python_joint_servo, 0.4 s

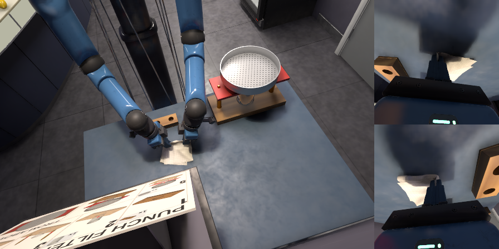R joints -23 -4 90 15 -77 -61, 387 -23 18, 5 29 -95, -99 14 0, 3. L joints -16 -2 87 17 -83 -84, 399 58 18, -3 -29 -96, 99 -14 1, 4. Torso joints 813. Base. Camera 872 53 886, -54 3 -84, 27 95 -13
right.servo_j([-0.403, -0.073, 1.565, 0.263, -1.339, -1.070])
right.gripper.move(0.003)
left.servo_j([-0.275, -0.028, 1.517, 0.297, -1.448, -1.468])
left.gripper.move(0.004)
torso.move(0.813)
base.move(0.000, 0.000, 0.000)

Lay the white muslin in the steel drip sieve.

right.servo_j([-0.394, -0.057, 1.718, 0.247, -1.509, -1.039])
right.gripper.move(0.000)
left.servo_j([-0.256, -0.024, 1.689, 0.292, -1.614, -1.429])
left.gripper.move(0.001)
